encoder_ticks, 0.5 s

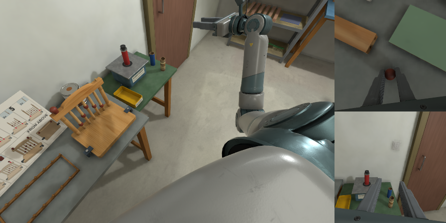R joints 18 32 34 112 -123 77 160, 651 -546 457, 94 16 -30, 17 -99 0, 44. L joints -20 39 33 88 -147 72 31, 327 764 27, 20 28 -94, 82 -57 0, 26. Torso joints 873. Base. Camera 114 -37 807, 48 -30 -83, -53 -85 0
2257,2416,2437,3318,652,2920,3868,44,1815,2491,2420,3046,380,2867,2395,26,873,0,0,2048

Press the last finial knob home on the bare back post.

2258,2417,2437,3318,652,2920,3869,44,1832,2530,2377,3196,408,2977,2410,16,873,0,0,2048
